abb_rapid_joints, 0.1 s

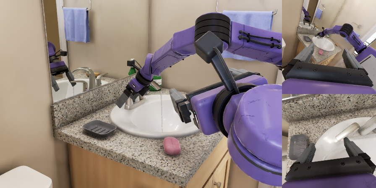R joints 107 -7 -61 95 -81 44 -73, 527 -615 89, 45 -41 -80, -68 -74 0, 94. L joints 134 40 37 99 58 -70 105, 497 41 343, -11 -99 -9, -94 8 32, 94. Torso joints 734. Camera 692 443 477, -20 -93 -32, -98 21 1
T_ROB_R: MoveAbsJ [107.0,-6.6,-60.9,94.7,-81.0,43.8,-73.2], vmax, fine, tool0;
T_ROB_R: g_MoveTo 94.0;
T_ROB_L: MoveAbsJ [134.3,39.6,37.1,99.1,58.2,-70.2,105.0], vmax, fine, tool0;
T_ROB_L: g_MoveTo 94.0;
Set_torso [734.4];

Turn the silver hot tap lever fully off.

T_ROB_R: MoveAbsJ [106.7,-5.9,-61.3,92.8,-82.6,43.6,-71.2], vmax, fine, tool0;
